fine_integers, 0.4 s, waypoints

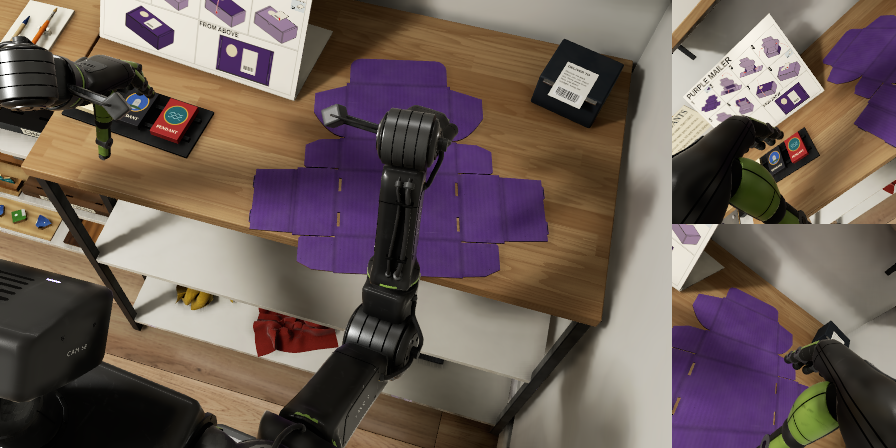R 567 -213 189, 0 0 -100, 100 0 0, 96, tips 15 -12 123, 21 106 124, 4 106 125, -13 107 122, -28 104 102. L 448 180 243, 0 0 -100, -100 0 0, 96, tips 15 12 123, 21 -106 124, 4 -106 125, -13 -107 122, -28 -104 102. Base. Camera -35 -328 1068, 46 17 -87, 37 -93 1
56688,-21286,18921,-22209,-22209,41,9600,1494,-1202,12307,2111,10563,12424,394,10632,12533,-1255,10667,12163,-2816,10435,10223,44762,17960,24276,22206,-22194,-13,9600,1509,1199,12309,2107,-10565,12424,400,-10620,12530,-1252,-10690,12154,-2813,-10438,10221,0,0,0

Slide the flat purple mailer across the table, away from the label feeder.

58010,-30723,13042,-17250,-25526,2221,9600,1492,-1200,12307,2112,10562,12425,393,10631,12533,-1256,10666,12164,-2816,10434,10224,44779,17947,24304,22211,-22201,-13,9600,1509,1199,12309,2108,-10565,12424,400,-10620,12530,-1252,-10689,12154,-2813,-10438,10221,4,-10,1
